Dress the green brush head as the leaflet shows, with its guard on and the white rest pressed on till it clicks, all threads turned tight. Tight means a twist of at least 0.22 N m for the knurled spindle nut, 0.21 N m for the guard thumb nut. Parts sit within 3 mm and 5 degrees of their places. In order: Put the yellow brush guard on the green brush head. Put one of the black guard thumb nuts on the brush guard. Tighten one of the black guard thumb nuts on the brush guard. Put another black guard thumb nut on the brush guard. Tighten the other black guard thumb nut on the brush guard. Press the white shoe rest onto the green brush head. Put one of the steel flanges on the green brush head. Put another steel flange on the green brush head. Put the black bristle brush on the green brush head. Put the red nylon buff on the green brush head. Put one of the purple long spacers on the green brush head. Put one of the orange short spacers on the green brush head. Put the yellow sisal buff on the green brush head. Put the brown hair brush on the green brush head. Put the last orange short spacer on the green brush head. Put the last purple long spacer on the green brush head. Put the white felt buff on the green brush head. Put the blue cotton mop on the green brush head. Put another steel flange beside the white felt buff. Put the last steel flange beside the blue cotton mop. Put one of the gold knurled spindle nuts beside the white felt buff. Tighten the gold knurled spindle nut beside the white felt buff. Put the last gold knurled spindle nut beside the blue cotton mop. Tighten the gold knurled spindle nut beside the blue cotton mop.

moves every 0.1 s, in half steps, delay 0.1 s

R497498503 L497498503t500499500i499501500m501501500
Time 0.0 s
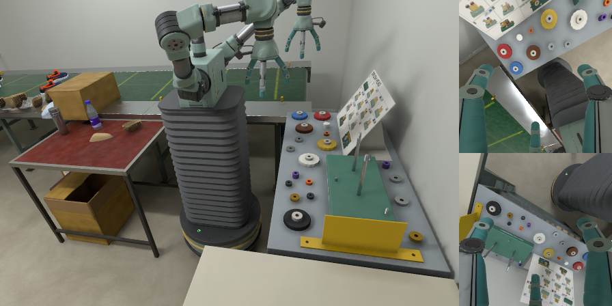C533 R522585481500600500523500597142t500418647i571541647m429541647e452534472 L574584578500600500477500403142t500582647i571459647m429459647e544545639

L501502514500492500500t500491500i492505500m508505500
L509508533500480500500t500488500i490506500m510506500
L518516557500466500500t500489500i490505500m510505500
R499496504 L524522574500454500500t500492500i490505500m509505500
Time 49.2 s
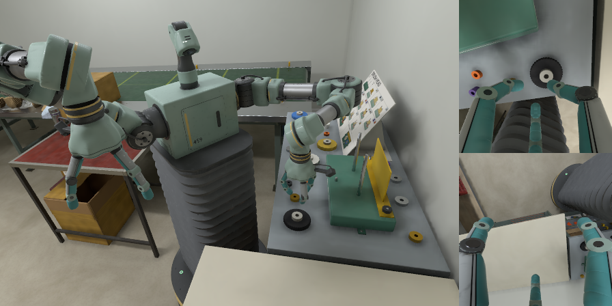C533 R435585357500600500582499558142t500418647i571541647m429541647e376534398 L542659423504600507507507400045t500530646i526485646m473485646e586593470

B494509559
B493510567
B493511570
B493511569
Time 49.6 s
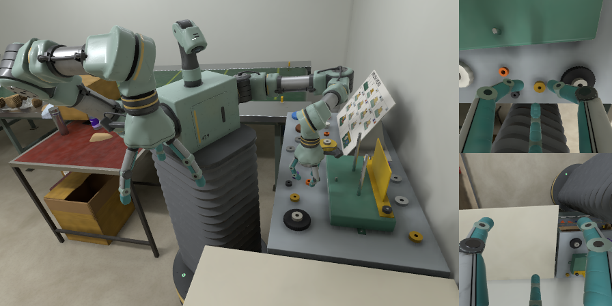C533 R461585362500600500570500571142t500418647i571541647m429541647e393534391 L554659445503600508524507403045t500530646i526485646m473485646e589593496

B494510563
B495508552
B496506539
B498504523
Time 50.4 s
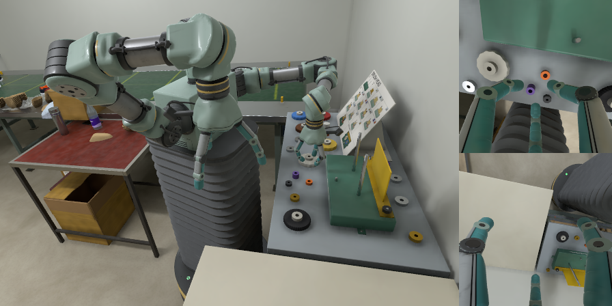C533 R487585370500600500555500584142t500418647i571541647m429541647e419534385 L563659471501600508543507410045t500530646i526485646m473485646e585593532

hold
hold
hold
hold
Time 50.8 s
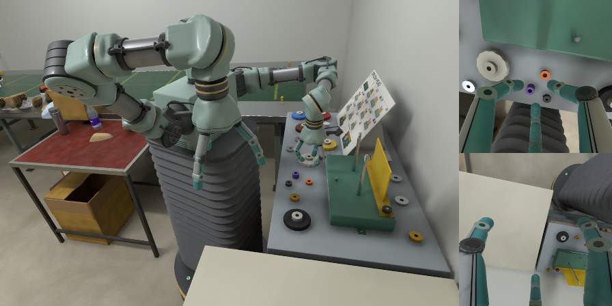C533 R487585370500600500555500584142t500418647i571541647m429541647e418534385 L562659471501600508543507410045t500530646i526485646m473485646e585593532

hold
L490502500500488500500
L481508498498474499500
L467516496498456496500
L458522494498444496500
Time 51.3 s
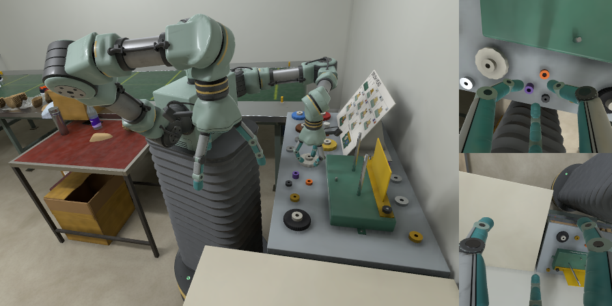C533 R487585370500600500555500584142t500418647i571541647m429541647e418534385 L561659470501600508549507413045t500530646i526485646m473485646e585594531

L451528493498432496500
L449530489498426496500
L446534489498424496500
L445536488498424496500
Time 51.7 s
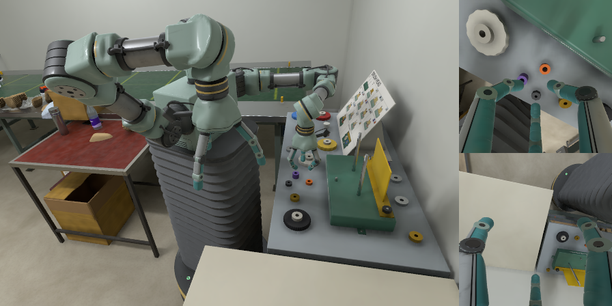C533 R487585370500600500555500584142t500418647i571541647m429541647e418534385 L553664469501600508578504437045t500530646i526485646m473485646e585602526

L448536491498430496500
L452534492498440496500
L465528495500456497500
L474520497500470497500
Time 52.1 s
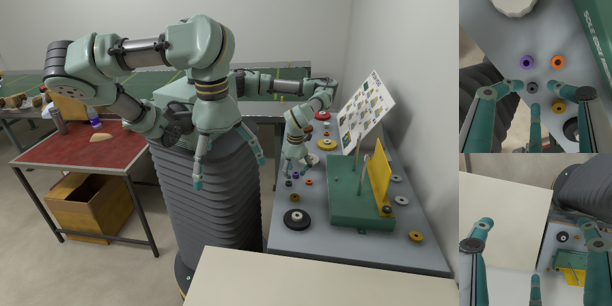C533 R487585370500600500555500584142t500418647i571541647m429541647e418534385 L544671466500600507597501476045t500530646i526485646m473485646e584612520

L486510499500482500500
L492504501500490500500
L496502502
hold
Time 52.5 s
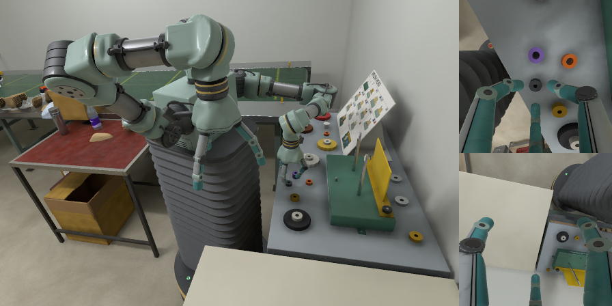C533 R487585370500600500555500584142t500418647i571541647m429541647e418534385 L541674465500600507600501490045t500530646i526485646m473485646e582616518

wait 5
L499498504
hold
hold
L500498503
hold
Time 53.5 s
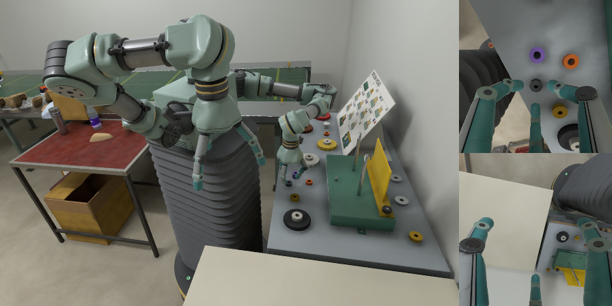C533 R487585370500600500555500584142t500418647i571541647m429541647e418534385 L541674465500600507600501491045t500530646i526485646m473485646e582616518

hold
L499512502498500499500
L499526502
L499536502
L499534502t500496500i497502500m503502500
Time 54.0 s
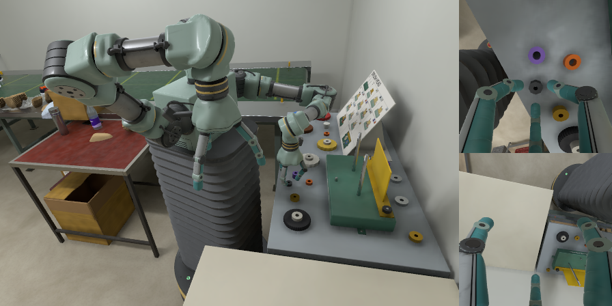C533 R487585370500600500555500584142t500418647i571541647m429541647e418534385 L541677465500600507600500491045t500530646i526485646m473485646e582618518

L499526502t500488500i490506500m510505500
L499518502m510505500
Lt500489500i490506500m510506500
Lt500498499i497502499m503502499
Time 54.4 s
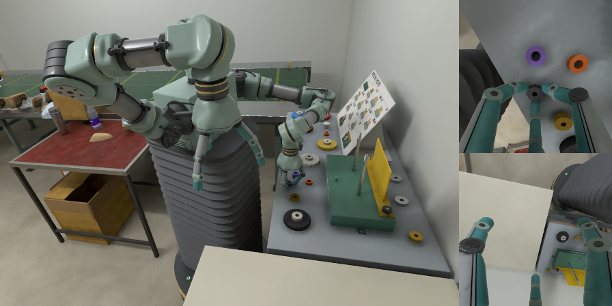C533 R487585370500600500555500584142t500418647i571541647m429541647e418534385 L541682465500600507600500491025t500520647i518489646m482489646e581621518

Lt500495497i492504496m507504496
Lt500490494i487508492m513508492
Lt500488495i485509492m515509492
Lm514508493
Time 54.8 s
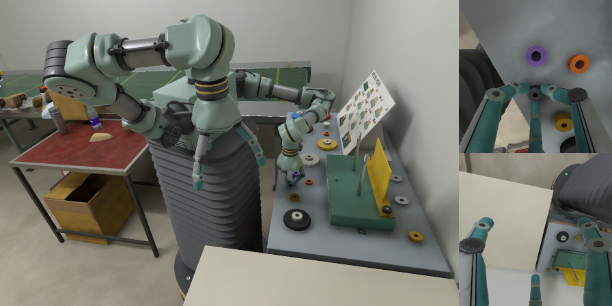C533 R487585370500600500555500584142t500418647i571541647m429541647e418534385 L541682465500600507600500491021t500518646i517490646m483490645e581622518

Lt500489495
L499494504
L501474508500496500500
L506452515500490500500
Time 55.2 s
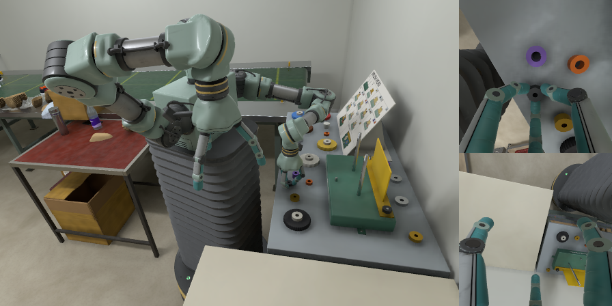C533 R487585370500600500555500584142t500418647i571541647m429541647e418534385 L541682465500600507600500491021t500518646i517491646m483490645e581621518

L517436540497470500500
L532432565497452500500
L546434585497436500500
L558438587497428500500
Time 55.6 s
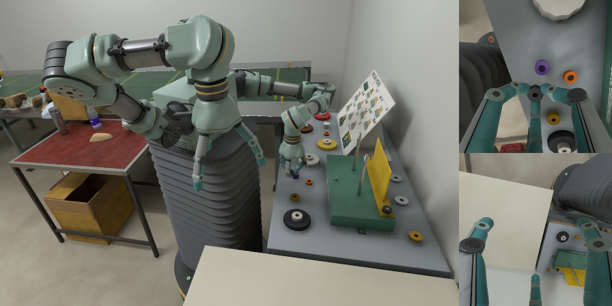C533 R487585370500600500555500584142t500418647i571541647m429541647e418534385 L544671473499600506599500511021t500518646i517491646m483490645e584617525

L571446577497424500500
L586454563499422502500
L601460547500422503500
L613464533500422503500
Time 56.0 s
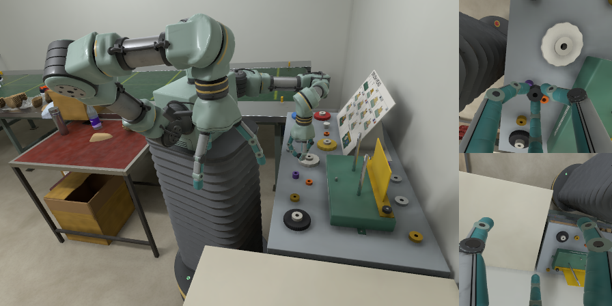C533 R487585370500600500555500584142t500418647i571541647m429541647e418534385 L558662486496600503584502554021t500518646i517491646m483490645e584613546

L619468526502424501500
L622470525502424501500
L622470525502424501500
L621470523500422503500
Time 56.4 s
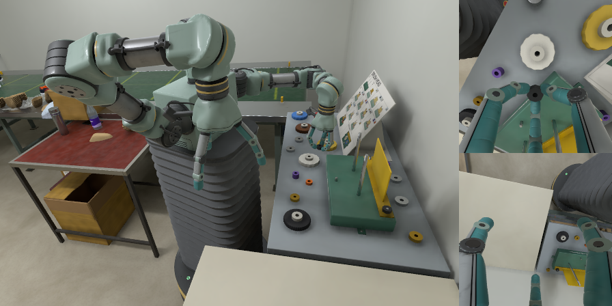C533 R487585370500600500555500584142t500418647i571541647m429541647e418534385 L579657490493600501550502587021t500518646i517491646m483490645e583610558

L625474515500422503500
L626480505500424503500
L625490487502426501500
L622498471502432501500
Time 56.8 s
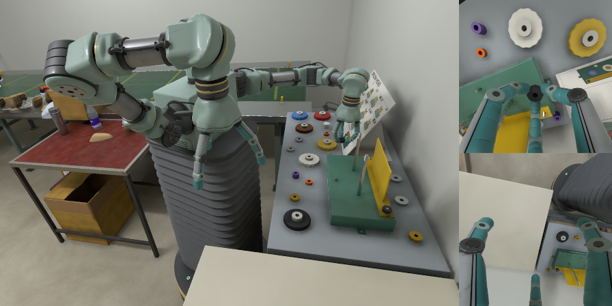C533 R487585370500600500555500584142t500418647i571541647m429541647e418534385 L601653493491600498504503600021t500518646i517491646m483490645e583608560

L609508455502440501500
L593512450502452501500
L565514455501468498500
L540510468501480498500
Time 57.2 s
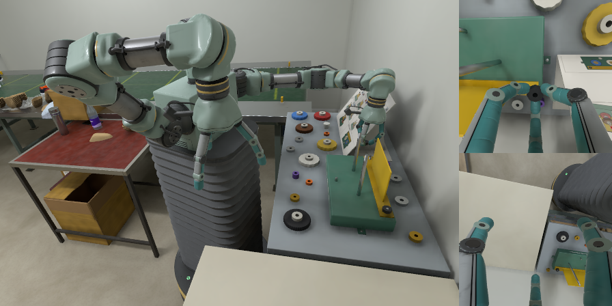C533 R487585370500600500555500584142t500418647i571541647m429541647e418534385 L621654485490599495469501595021t500518646i517491646m483490645e585607547

L519506480
L509502489500494497500
L502500494
hold
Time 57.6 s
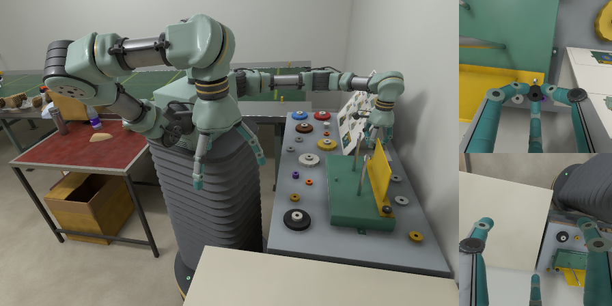C533 R487585370500600500555500584142t500418647i571541647m429541647e418534385 L625656482491599495462501593021t500518646i517491646m483490645e586607539

hold
hold
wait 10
L496510499
L494524498500500503500
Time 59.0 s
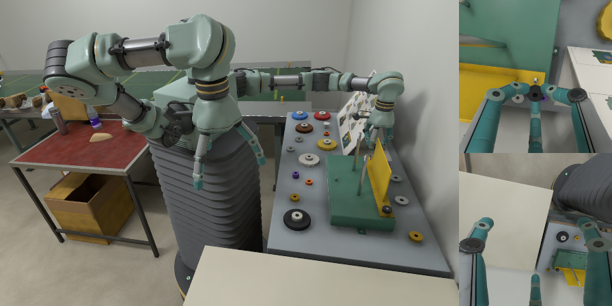C533 R487585370500600500555500584142t500418647i571541647m429541647e418534385 L625656481491599495462501592021t500518646i517491646m483490645e586607539

L493534496
L496532499
L497524500
L497518503
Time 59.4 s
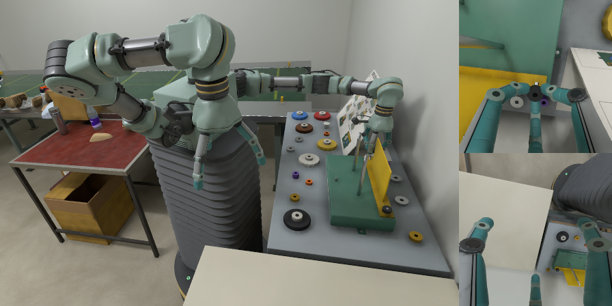C533 R487585370500600500555500584142t500418647i571541647m429541647e418534385 L624661481490599495462500592021t500518646i517491646m483490645e585610538

L496510502
L496510502
L499510502
L499512502
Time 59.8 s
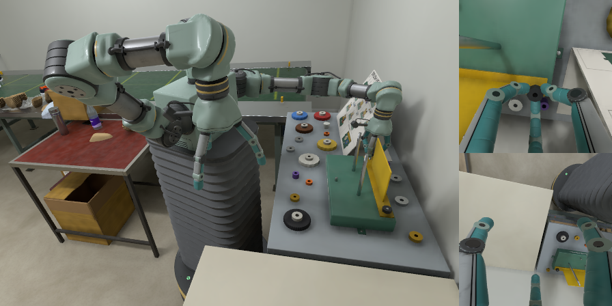C533 R487585370500600500555500584142t500418647i571541647m429541647e418534385 L624664481490599495462501592021t500518646i517491646m484490645e585612538

L499516502
L497512500
L497504500
Li486510492
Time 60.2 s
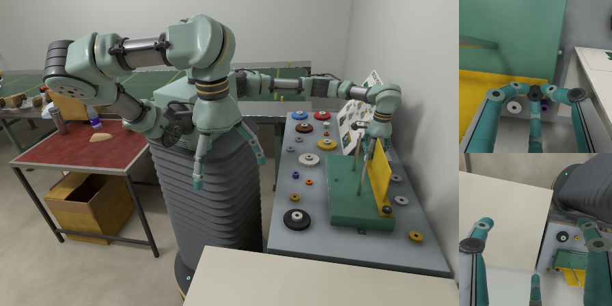C533 R487585370500600500555500584142t500418647i571541647m429541647e418534385 L624667481490599495462500592021t500518646i517490646m484490645e585613538

hold
hold
hold
L496498502497536497500
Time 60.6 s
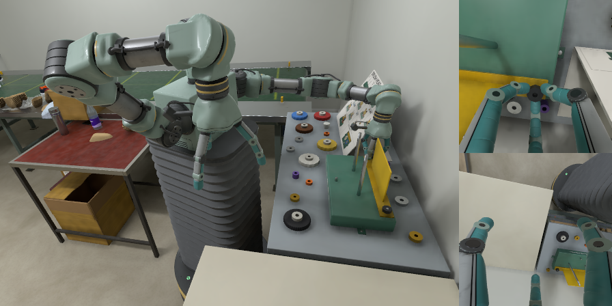C533 R487585370500600500555500584142t500418647i571541647m429541647e418534385 L624667481490599495462501592021t500518646i517491646m484490645e585614538

L497498503493572496500
L497498503489600494500
L499500502488606495500
L499500502489606494500
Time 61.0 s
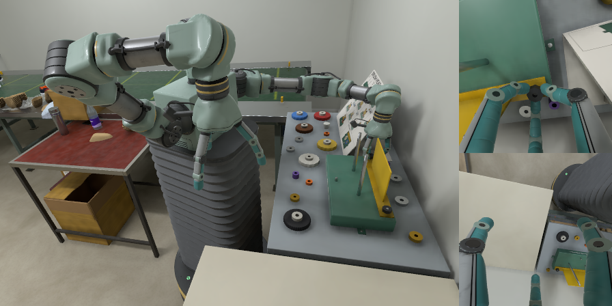C533 R487585370500600500555500584142t500418647i571541647m429541647e418534385 L624667481491599495503505600021t500518646i517490646m483491646e585612538

L499498502491606495500
L499498502489606494500
L499500502490600497500
L499498502493570496500
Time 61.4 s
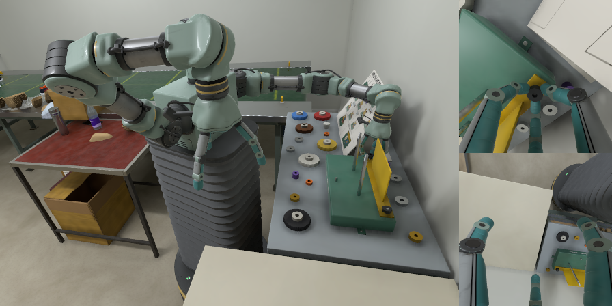C533 R487585370500600500555500584142t500418647i571541647m429541647e418534385 L624667481491599495563510577021t500517645i516490646m483490646e585609538

L499498502496536499500
hold
hold
hold
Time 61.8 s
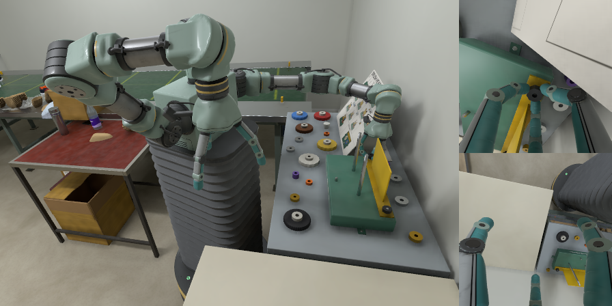C533 R487585370500600500555500584142t500418647i571541647m429541647e418534385 L624667481490599495579511560021t500517645i516490646m483490646e585608539

L496494502t500492497i490508495m511505495
L496484502t500497499i496503498m504502498
L499464502t500501500i501500500m499500500
L499440502t500502500i502499500m498499500
L499410502t500503500i503498500m498499500
L495394503t500509500i508496500m493496500
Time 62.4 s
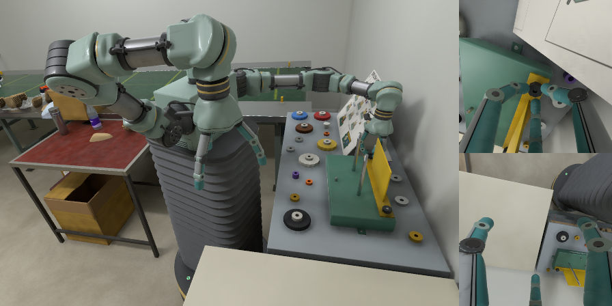C533 R488585370500600500555500584142t500418647i571541647m429541647e418534385 L625662481490599495579511560023t500519646i517490646m482490646e586605539

L496378502t500517500i514492500m486492500e500434482
L499372502t500523500i520489500m480488500
L500370500t500527501i523487501m477486501
L497370503t500527500i525486500m476486500
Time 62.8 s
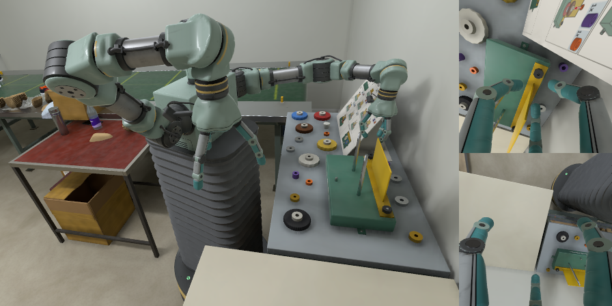C533 R487585370500600500555500584142t500418647i571541647m429541647e418535386 L624643481490599495579511560055t500536646i530482646m469482647e586594538

L489374507501492498500t500524500i522487500m478488500
L478390518504482498500m486492499
L459444531505462497500
L440506544507444498500
